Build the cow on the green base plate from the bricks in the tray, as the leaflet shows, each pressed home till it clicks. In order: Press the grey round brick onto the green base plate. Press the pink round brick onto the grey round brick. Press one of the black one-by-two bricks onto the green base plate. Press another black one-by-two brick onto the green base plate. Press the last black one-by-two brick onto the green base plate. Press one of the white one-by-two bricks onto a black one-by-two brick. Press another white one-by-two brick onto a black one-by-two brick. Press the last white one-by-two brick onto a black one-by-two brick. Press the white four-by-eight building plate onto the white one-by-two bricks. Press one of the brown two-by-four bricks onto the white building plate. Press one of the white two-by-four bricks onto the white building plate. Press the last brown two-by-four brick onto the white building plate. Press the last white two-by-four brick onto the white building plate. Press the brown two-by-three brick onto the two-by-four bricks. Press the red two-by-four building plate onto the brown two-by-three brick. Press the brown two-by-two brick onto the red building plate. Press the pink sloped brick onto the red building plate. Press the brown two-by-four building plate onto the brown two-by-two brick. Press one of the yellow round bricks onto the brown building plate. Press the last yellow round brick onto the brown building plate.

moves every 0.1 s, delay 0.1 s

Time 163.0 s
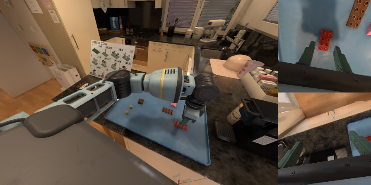C543 R589558240501600500413501549110e621507170 L554609311500600501545500589043e480561325 E530543

hold
hold
hold
L500505500
L500511500500500501500
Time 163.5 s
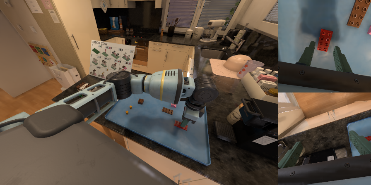C543 R589558240501600500413501549110e621507170 L554610311500600501545499589043e479562325 E530543

L500517500
L500519500
L500517500
L500512500
L500506500
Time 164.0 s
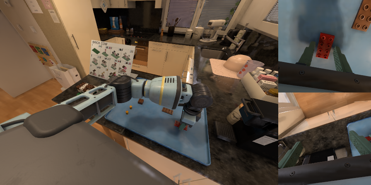C543 R589558240501600500413501549110e621507170 L554619311499600501545500589043e480566324 E530543

L500503500500500500477
L500501500
hold
hold
L500499499
L500491499
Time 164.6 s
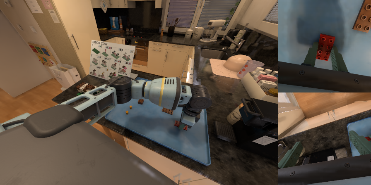C543 R589558240501600500413501549110e621507170 L554619311499600501545500589030e479567324 E530543

L498480501
L489469505
L476465511
L460473517e462486519
L448483522e449491520
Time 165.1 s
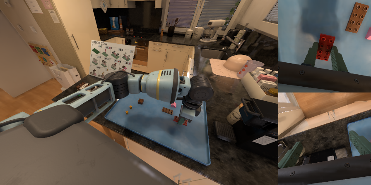C543 R589558240501600500413501549110e621507170 L547606314500600501545499589030e470560329 E530543

L442490524499499501500e443496517
L441492525
L442493525
L442492524
L441493524
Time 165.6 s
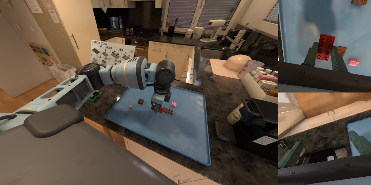C543 R589558240501600500413501549110e621507170 L515600327499600501544500590030e438558335 E530543

L441493525500499500500
L442492525e442491489
L442492524e446489486
L442492524e448491482
L442493525e452493479
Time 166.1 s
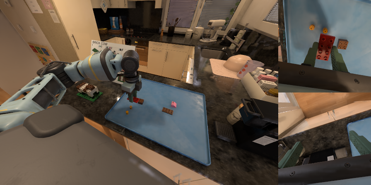C543 R589558240501600500413501549110e621507170 L483596339499600500543500590030e406554327 E530543

L442491525500499500500e456492476
L442493524e460492475
L442493525
L442493524
L441492524
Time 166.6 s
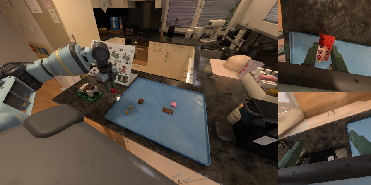C543 R589558240501600500413501549110e621507170 L451592352499600500543500590030e385550314 E530543

L442492524501499501500
L444494524
L449498522
L464507515
L480515508
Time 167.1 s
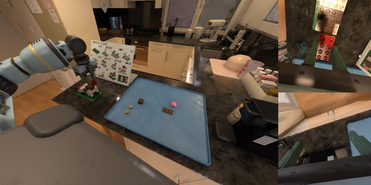C543 R589558240501600500413501549110e621507170 L421589364499600500542500591030e376548304 E530543

L492513504
L498507501
L501504500
hold
hold
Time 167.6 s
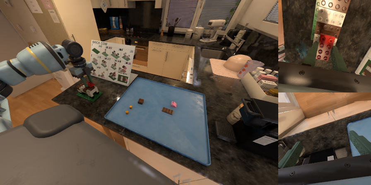C543 R589558240501600500413501549110e621507170 L418594365499600500542500591030e375548303 E530543

hold
L500503501
L500505501
L499506501
L499506500
L500506500
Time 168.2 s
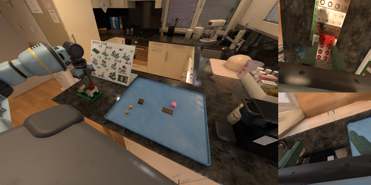C543 R589558240501600500413501549110e621507170 L418596366499600500542500591030e375549303 E530543

L500506500
L500508500
L500512500499500500500
L500514500498500500500
L500514500
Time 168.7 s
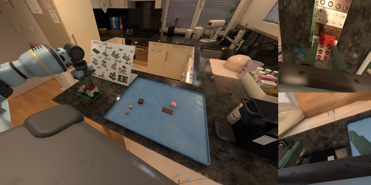C543 R589559240501600500413501549110e621507171 L418598366499600501542500591030e375549304 E530543

hold
hold
hold
L500509500
L500504500499500500500
L500502500500500500500
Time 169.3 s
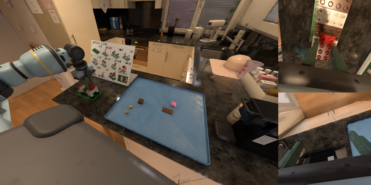C543 R589558240501600500413501549110e621507171 L418598366499600500542500591030e375549304 E530543

L500501500500500500510
L500501500500500500508
L500500500
hold
L500498500
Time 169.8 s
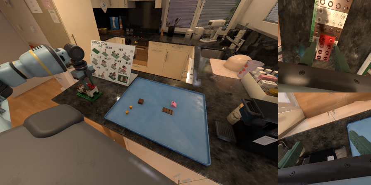C543 R589558240501600500413501549110e621507170 L418598366499600501542500591038e375549303 E530543

L501492500
L505485499
L519483496
L536486493500500500505
L549496491500499500500e518502520
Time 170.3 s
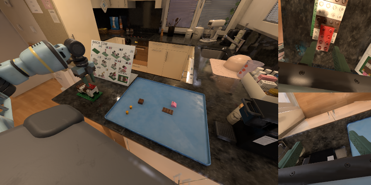C543 R589558240501600500413501549110e621507170 L426591364499600501542500591043e378549307 E530543

L555505490e522504522
L557509490499499499500e526505524
L557510489499498499500
L557510489
L557509489500499500500
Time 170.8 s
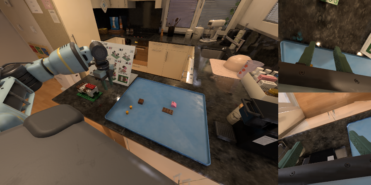C543 R589559240501600500413501549110e621507170 L457596359499600500539500592043e393553320 E530543

L558510488500499500500
L557510489
L557510489499499499500e543506519
L555510489500498499500e544504516
L550513490
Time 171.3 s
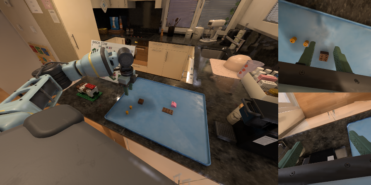C543 R589558240501600500413501549110e621507170 L488601353499600500537500593043e416557331 E530543

L542516492500499499500
L526518495
L512515498500499500500
L504510499
L501505499
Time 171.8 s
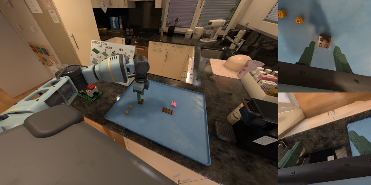C543 R589558240501600500413501549110e621507170 L501608351500600500535500594043e427561333 E530543

hold
hold
hold
L499505500
L499510499500499500500
L500515499
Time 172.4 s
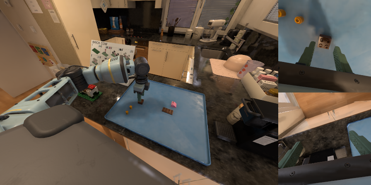C543 R589558240501600500413501549110e621507170 L501610351500600500535500594043e427562333 E530543

L501516500501499500500
L500514500
L500511500500500500500
L500506501
L500503500500500500477
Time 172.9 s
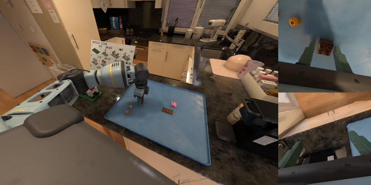C543 R589558240501600500413501549110e621507170 L501617351500600501534500594043e427565332 E530543

L500501500
hold
hold
hold
hold
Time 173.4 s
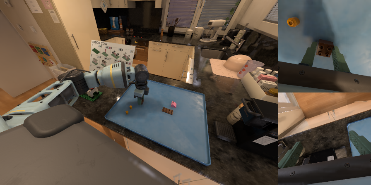C543 R589558240501600500413501549110e621507170 L501618351500600501534499594030e427565332 E530543

L500498500
L500490500
L498480500
L489469502
L477463505500501500500e481480499
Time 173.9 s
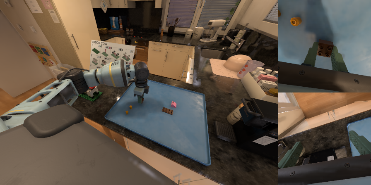C543 R589558240501600500413501549110e621507170 L500612351500600501534499594030e425562333 E530543

L460468509499502500500e467481495
L447477511e456486489
L441484511500501501500e454490485
L440484512500502500500e454489481
L440485512500502500500
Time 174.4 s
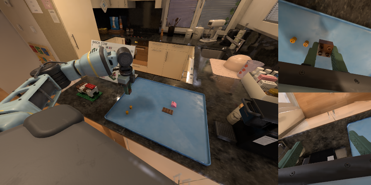C543 R589558240501600500413501549110e621507170 L475598356499600501537500593030e403554326 E530543

L441485513500502500500
L440486513500502501500
L440486512
L440487512500501501500
L440488512500502500500
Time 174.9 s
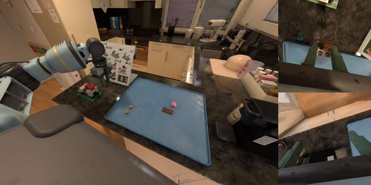C543 R589558240501600500413501549110e621507170 L442589362499600500539500592030e384550312 E530543

L442491512500502500500
L447495511
L462505508500501501500
L479513505
L492513502
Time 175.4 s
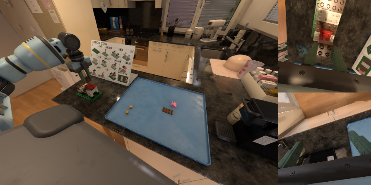C543 R589558240501600500413501549110e621507170 L416588367499600500542501591030e376548304 E530543

L498507501
L500504500
hold
hold
hold
